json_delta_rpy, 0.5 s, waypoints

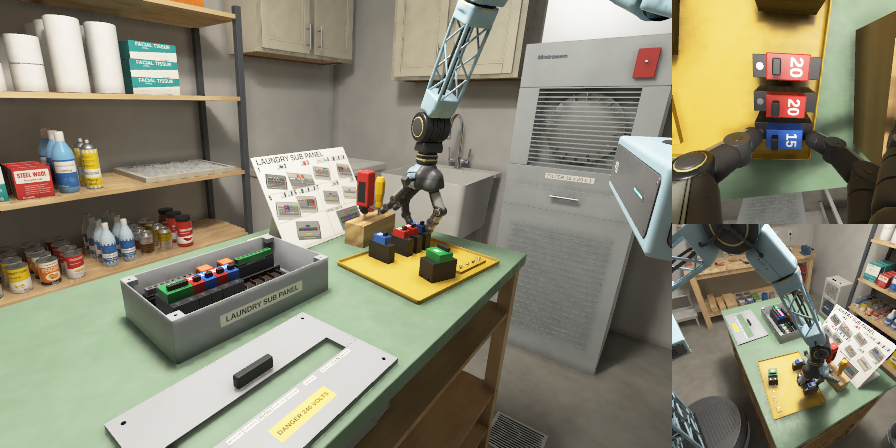R 579 -443 84, 3 -1 -100, 94 -34 3, 50, tips 0 -38 176, 30 122 159, 0 36 178, -30 123 158. Camera 252 626 424, 47 -82 -31, -86 -50 1

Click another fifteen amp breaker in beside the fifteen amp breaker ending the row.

{"arm": {"position": {"x": -0.7, "y": 0.5, "z": -2.1}, "rotation": {"roll": -0.1, "pitch": -0.1, "yaw": 0.0}, "grip": 0.25, "thumb": {"thumb_x": 0.0, "thumb_y": 6.7, "thumb_z": 0.0}, "index": {"index_x": 0.0, "index_y": 2.7, "index_z": -2.7}, "middle": {"middle_x": 0.0, "middle_y": -6.2, "middle_z": 0.0}, "ring": {"ring_x": 0.0, "ring_y": 1.2, "ring_z": -1.0}}}
